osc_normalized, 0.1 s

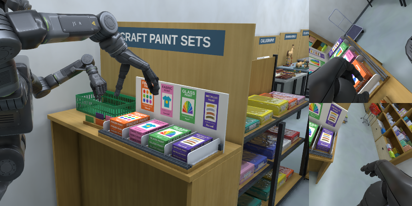R 383 -324 405, 0 0 -100, 100 0 0, 96, tips 15 -12 123, 21 106 124, 4 106 125, -13 107 122, -28 104 102. L 401 422 201, 11 2 -99, -23 97 -1, 15, tips 15 -26 124, 15 -67 125, 6 -44 74, -10 -40 66, -22 -39 60. Base. Camera 109 -1186 613, 35 90 -26, 93 -36 2

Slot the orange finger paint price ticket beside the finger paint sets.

[-0.003, -0.005, 0.000, 0.000, 0.000, 0.000, -1.00, 0.000, 0.000, 0.000, 0.000, 0.000, 0.000, 0.000, 0.000, 0.000, 0.000, 0.000, 0.000, 0.000, 0.000, 0.000, 0.003, 0.002, -0.008, 0.001, -0.001, -0.021, 0.69, 0.000, 0.000, 0.000, 0.000, 0.000, 0.000, 0.000, 0.000, 0.000, 0.000, 0.000, 0.000, 0.000, 0.000, 0.000, 0.000, 0.000, 0.000]
